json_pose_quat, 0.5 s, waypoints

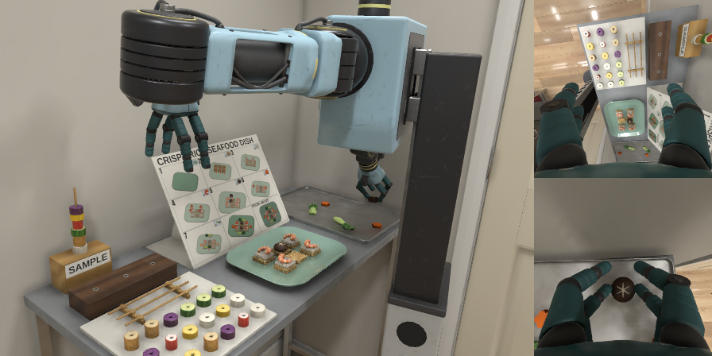R 94 -558 73, -16 -54 -83, -96 28 0, 28, tips 19 -23 131, 19 22 131, -19 24 132, -19 -24 132. L 342 239 346, 0 0 -100, 93 -36 0, 112, tips 19 66 131, 19 -66 131, -19 -66 131, -19 66 131. Base. Camera -134 899 560, 38 -87 -30, -91 -41 4
{"right": {"position": [0.094, -0.558, 0.073], "rotation": [0.234, 0.573, -0.766, 0.176], "gripper": 0.028, "thumb": [0.019, -0.023, 0.131], "index": [0.019, 0.022, 0.131], "middle": [-0.019, 0.024, 0.132], "ring": [-0.019, -0.024, 0.132]}, "left": {"position": [0.342, 0.239, 0.346], "rotation": [0.001, -0.825, -0.565, -0.002], "gripper": 0.112, "thumb": [0.019, 0.066, 0.131], "index": [0.019, -0.066, 0.131], "middle": [-0.019, -0.066, 0.131], "ring": [-0.019, 0.066, 0.131]}, "base": [0.000, 0.000, 0.000]}

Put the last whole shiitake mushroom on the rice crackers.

{"right": {"position": [0.126, -0.412, 0.085], "rotation": [0.261, 0.452, -0.841, 0.139], "gripper": 0.029, "middle": [-0.019, 0.018, 0.130], "ring": [-0.019, -0.017, 0.129]}, "left": {"position": [0.341, 0.240, 0.346]}}
